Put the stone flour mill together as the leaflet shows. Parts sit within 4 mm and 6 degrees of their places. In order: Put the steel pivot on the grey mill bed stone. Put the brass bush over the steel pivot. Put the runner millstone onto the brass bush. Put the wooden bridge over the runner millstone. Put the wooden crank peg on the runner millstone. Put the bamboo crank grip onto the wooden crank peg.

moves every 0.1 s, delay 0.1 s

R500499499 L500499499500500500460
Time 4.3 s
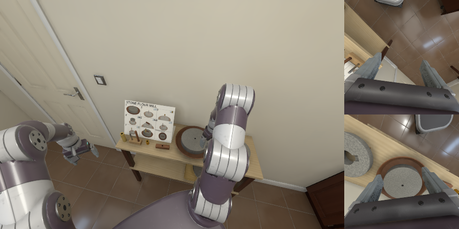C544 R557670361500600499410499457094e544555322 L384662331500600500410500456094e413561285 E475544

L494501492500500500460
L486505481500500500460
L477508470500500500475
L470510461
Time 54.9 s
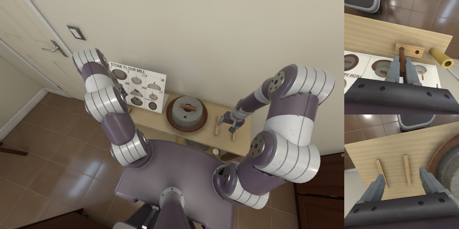C563 R583680323500600500404500529083e573558298 L414688371499600500404500530015e433574335 E517562

hold
L501497499
L501488499
L501477499
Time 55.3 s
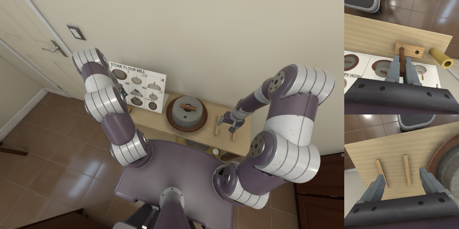C563 R583680323500600500404500529083e573558298 L414687371500600500404500530015e433574335 E517562

L503467498
L508461497
L521463494
L536468491500500499500
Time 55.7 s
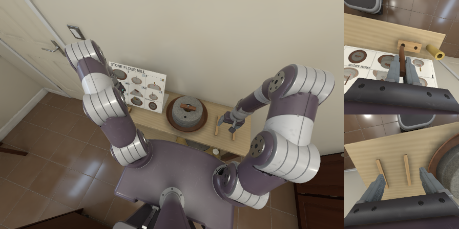C563 R583680323500600500404500529083e573558298 L416673370499600500404499530015e436565331 E517562

L547479488
L552488486
L554493486
L554494487
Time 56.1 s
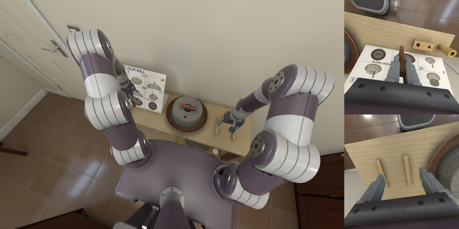C563 R583680323500600500404500529083e573558298 L439665365499600501404499530015e450553324 E517562

L554495486
L553494486
L554494485
L554495485
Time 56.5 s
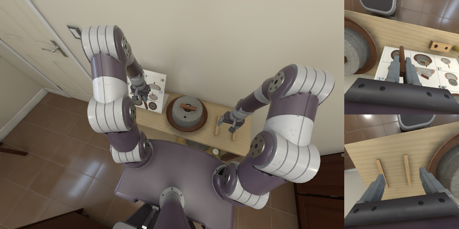C563 R583680323500600500404500529083e573558298 L459663361499600500404499530015e460549321 E517562

L554495486
L553494487
L553494486
L553494486
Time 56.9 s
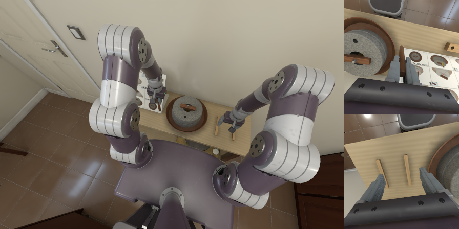C563 R583680323500600500404500529083e573558298 L482661355499600501404499530015e472547317 E517562

L553494487
L554494487
L554495486
L552495487
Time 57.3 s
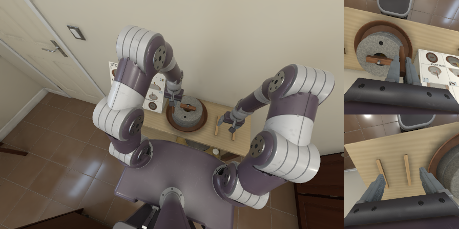C563 R583680323500600500404500529083e573558298 L504659350499600501404499530015e483546313 E517562

L544496489
L533497491
L518498495
hold
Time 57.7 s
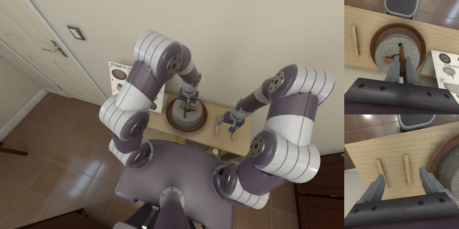C563 R582680323500600500404500529083e572558298 L521657346500600500405500530015e492548311 E517562

L500499499500500500500
hold
hold
hold
hold
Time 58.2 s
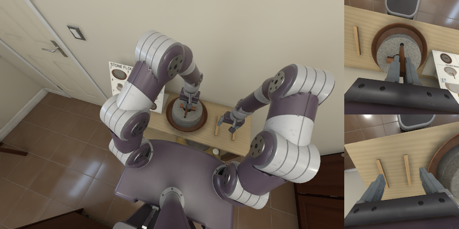C563 R583680323500600500404500529083e573558298 L522657346500600500404500530015e493548310 E517562

hold
L498500500
hold
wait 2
L499505498
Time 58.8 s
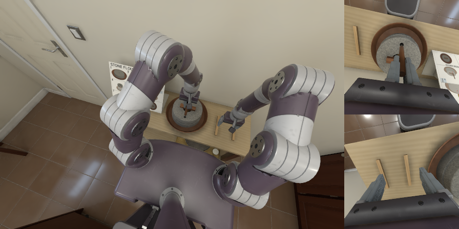C563 R583680323500600500404500529083e573558298 L522657346500600500404500530015e493548311 E517562

L498511498
L498512498
L499509498
L499508498
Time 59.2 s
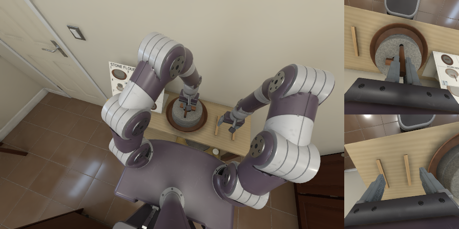C563 R583680323500600500404500529083e573558298 L521661346500600500404500530015e494550312 E517562

L499507499
L499506499
L500505500
hold
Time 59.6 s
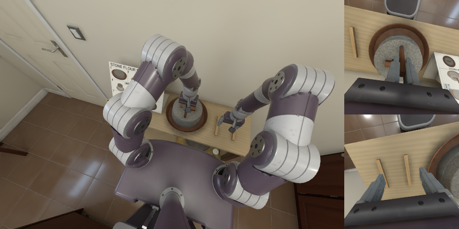C563 R583680323500600500404500529083e573558298 L521665346500600500404500530015e495552314 E517562

L499500499
hold
hold
L499506499
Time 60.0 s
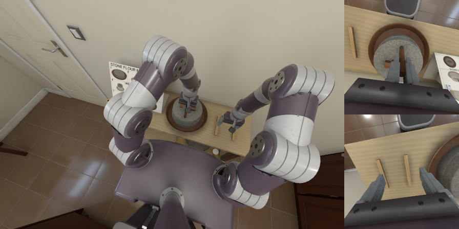C563 R583680323500600500404500529083e573558298 L521666346500600500405500530015e495552314 E517562

L499512499
L499514499
L499511500
L499507499
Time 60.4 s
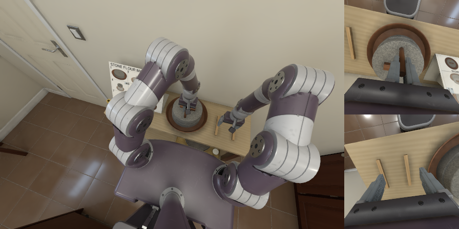C563 R583680323500600500404500529083e573558298 L521670346500600500405500530015e497555316 E517562

L499503499500500500513
hold
hold
hold
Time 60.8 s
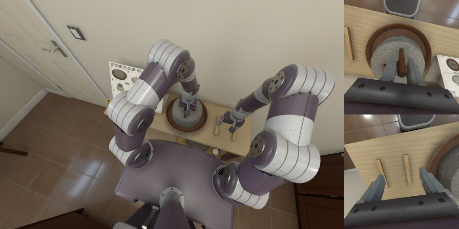C563 R583680323500600500404500529083e573558298 L521672346500600500405500530028e498556317 E517562

hold
hold
hold
hold
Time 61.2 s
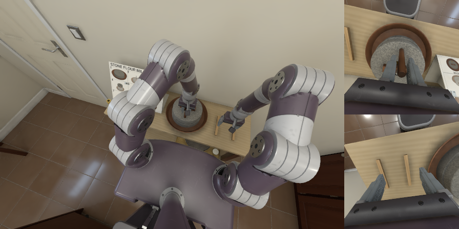C563 R583680323500600500404500529083e573558298 L521672345500600500405500530028e498556317 E517562

hold
L499486500
L499472500
L498462500
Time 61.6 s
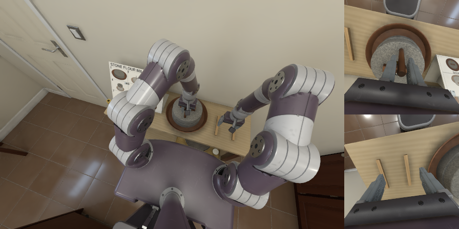C563 R583680323500600500404500529083e573558298 L521670345500600500405500530028e497555316 E517562

L493461500500500500522
L480475504
L465492508
L454504511
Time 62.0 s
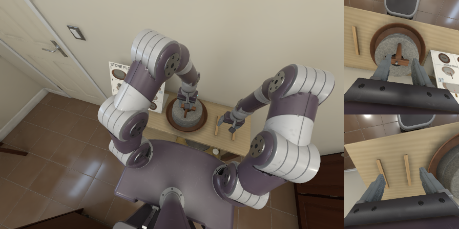C563 R583680323500600500404500529083e573558298 L515656347500600500405500530050e487546311 E517562

L450510512
L447512511e479502515
L447512511e478502516
L447512511
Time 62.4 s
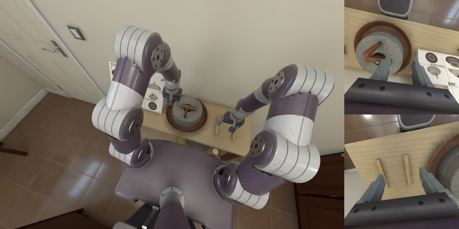C563 R583681323500600500404500529083e573558298 L494661352501600500405501530050e478547316 E517562

L448513512
L448512512
L447512512
L448513511
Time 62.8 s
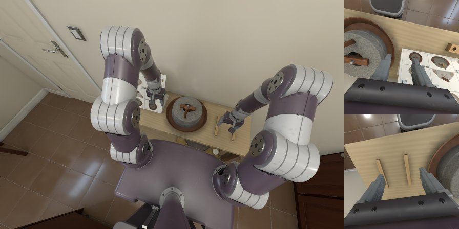C563 R583681323500600500404500529083e573559298 L475666357501600500405501530050e470549321 E517562

L448513512
L447513512
L447512512
L448512512
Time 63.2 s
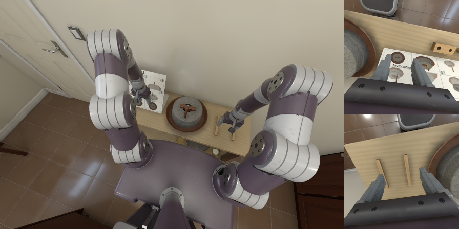C563 R583681323500600500404500529083e573559298 L453671362501600500405501530050e457555327 E517562

L449512511
L448512512
L448513512
L448513512
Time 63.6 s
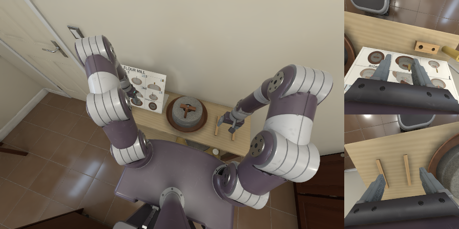C563 R583681323500600500404500529083e573558298 L430677368501600500405501530050e444562331 E517562

L448512511
L448512512
L448513512
L448513512
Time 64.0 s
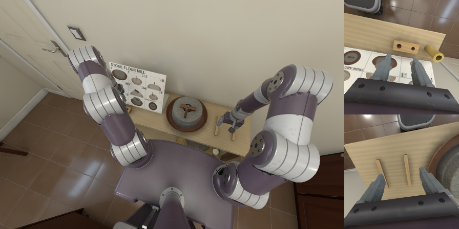C563 R583681323500600500404500529083e573558298 L405683374501600499405501530050e428576334 E517562

L449512511
L458510509
L468507507
L483503503
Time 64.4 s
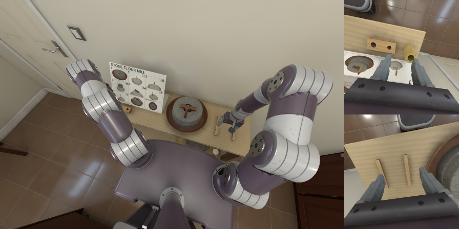C563 R583681323500600500404500529083e574558298 L388687378501600499405501530050e420586335 E517562

L495501500
hold
hold
hold
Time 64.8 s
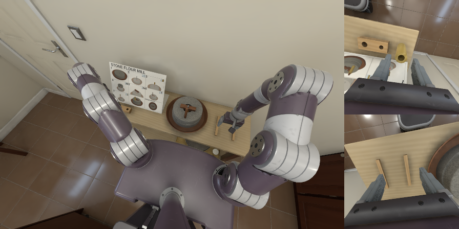C563 R583681323500600500404500529083e574559298 L383688379500600500404500530050e418590335 E517562

hold
hold
L501498499
hold
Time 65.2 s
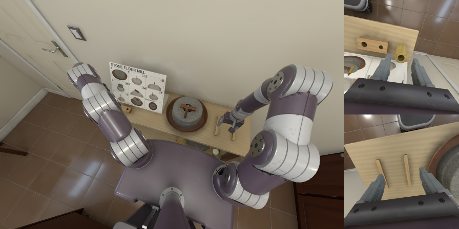C563 R583681323500600500404500529083e574559298 L383688379500600500404500530050e418590335 E517562

hold
hold
L501509498
L501519498
L501526499
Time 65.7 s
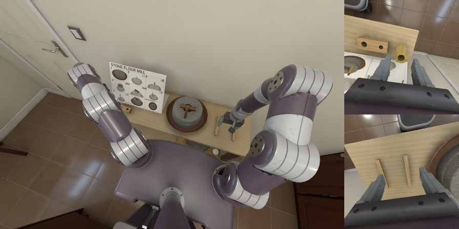C563 R583681323500600500404500529083e573559298 L383690379500600500404500530050e417591336 E517562

L501527499
L501523498
L501515499501500500500
L500507499
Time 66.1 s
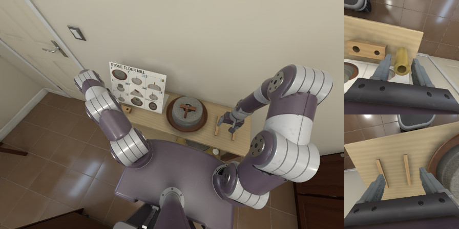C563 R583681323500600500404500529083e574558298 L383702379500600500405500530050e417601337 E517562

hold
hold
L501498499500500500460
L501498499500500500460
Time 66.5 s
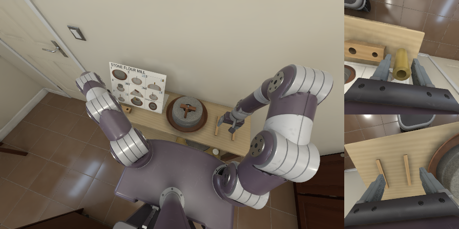C563 R583681323500600500404500529083e574559298 L383704379500600500405500530050e416602337 E517562

L501499499500500500462
hold
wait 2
L501485499
L503470498
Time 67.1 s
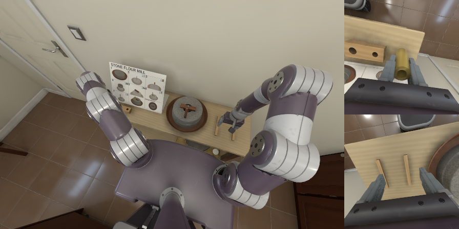C563 R583681323500600500404500529083e574559298 L383703379500600500405500530031e417600337 E517562

L510457496
L518451494
L530454492
L540463489
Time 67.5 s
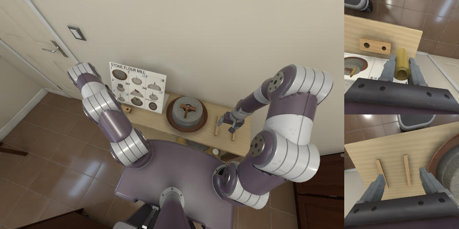C563 R583681323500600500404500529083e574559298 L387687378499600501405499530031e420586335 E517562

L546472488
L550480487
L553483486
L553484485
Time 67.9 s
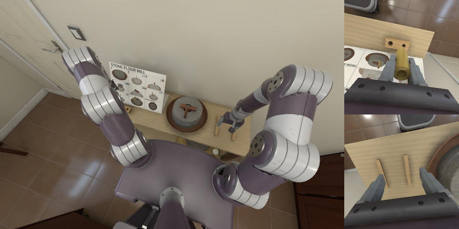C563 R583681323500600500404500529083e573559298 L406675374499600501404499530031e431569331 E517562

L553484485
L554484485
L553484486
L553485486
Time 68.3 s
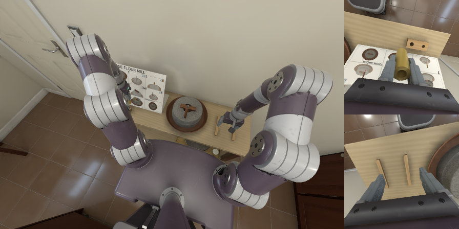C563 R583681323500600500404500529083e573559298 L431668368499600501404499530031e447555326 E517562

L553485486
L552485486
L552485486
L553485486
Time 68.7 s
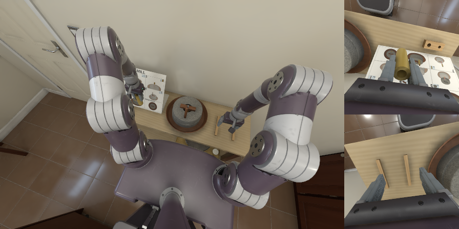C563 R583681323500600500404500529083e573559298 L450663363499600500404499530031e457550321 E517562

L553485486
L553485486
L553485486
L552485486
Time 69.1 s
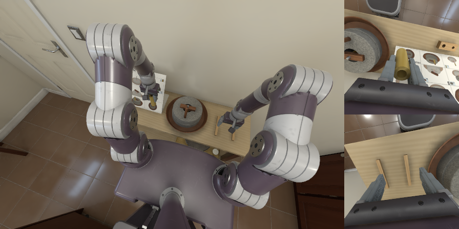C563 R583681323500600500404500529083e573559298 L473657358499600501404499530031e468545315 E517562

L552485486
L552485487
L553485487
L550486487
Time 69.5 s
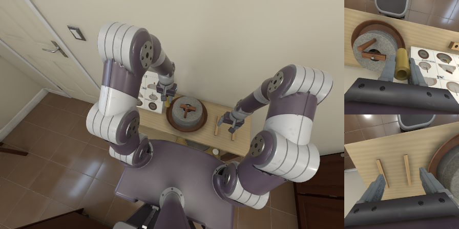C563 R583681323500600500404500529083e573559298 L498650352499600501404499530031e480542307 E517562

L543488488
L533490491
L517494495
L506498498
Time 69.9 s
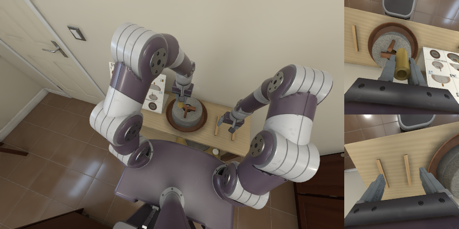C563 R583681323500600500404500529083e573559298 L513646348500600500405499530031e484542305 E517562

hold
hold
L499499499
hold
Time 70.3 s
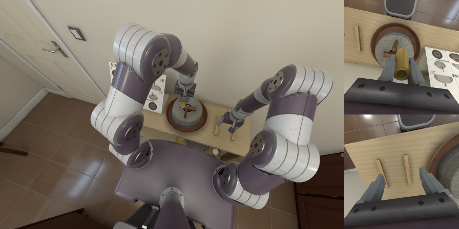C563 R583681323500600500404500529083e573559298 L515645347500600500405500530031e485542305 E517562

L499499499
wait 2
L505501497
L511502496
L514502495
L513502495500500500500
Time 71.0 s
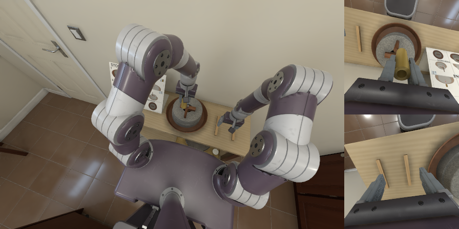C563 R583681323500600500404500529083e573559298 L518646347500600500404500530031e487543306 E517562

L507503497
L502504498
L499505499
L499506499
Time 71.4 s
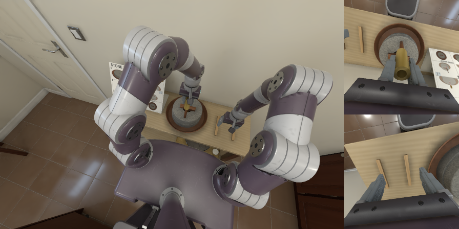C563 R583681323500600500404500529083e573559298 L521648346500600500404500530031e489544306 E517562

L499506499
L499505499
L499503499
hold
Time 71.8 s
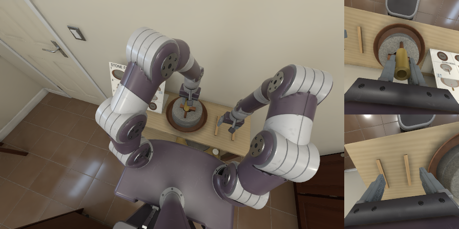C563 R583681323500600500404500529083e573559298 L521651346500600500405500530031e490545307 E517562

hold
hold
L499510499
L499523499
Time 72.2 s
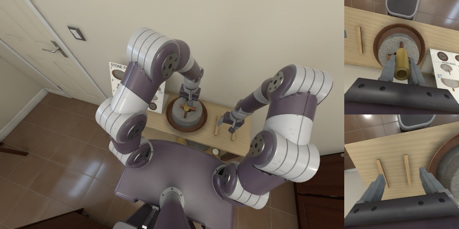C563 R583681323500600500404500529083e573559298 L521653346500600500405500530031e491546308 E517562

L499531499
L499533499
L499535498
L499535498
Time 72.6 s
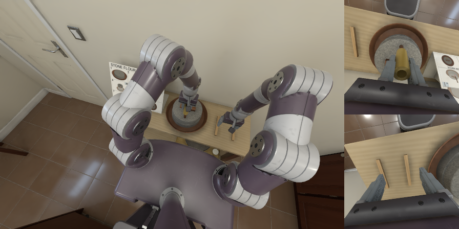C563 R583681323500600500404500529083e573559298 L521665346500600500405500530031e494551313 E517562

L499530499
L499523499
L499513499
L499505499500500500513
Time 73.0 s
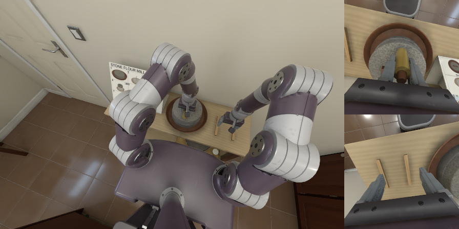C563 R583681323500600500404500529083e573558298 L521678345500600500405500530031e499560318 E517562

hold
L500500499
hold
hold
hold
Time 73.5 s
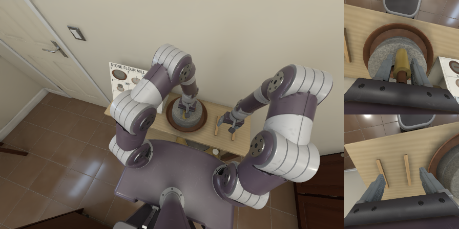C563 R583681323500600500404500529083e573559298 L521678345500600500405500530044e499561319 E517562

L499486499
L499471499
L499460499
L498454499
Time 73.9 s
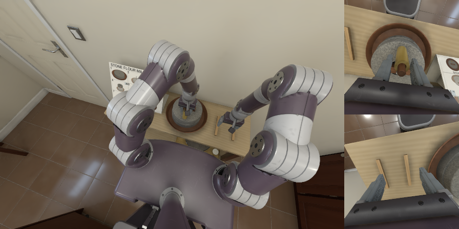C563 R583681323500600500404500529083e573558298 L521670345500600500405500530044e497557316 E517562

L491453500
L482457501
L468473502
L454489503
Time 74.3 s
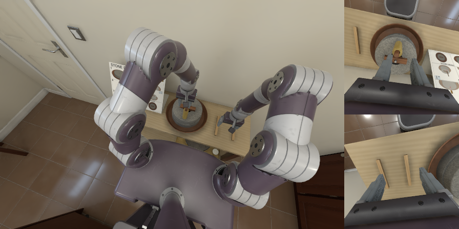C563 R583681323500600500404500529083e573559298 L516652346500600500405500530044e488545308 E517562

L447500503
L447505503
L455506502
L466505501
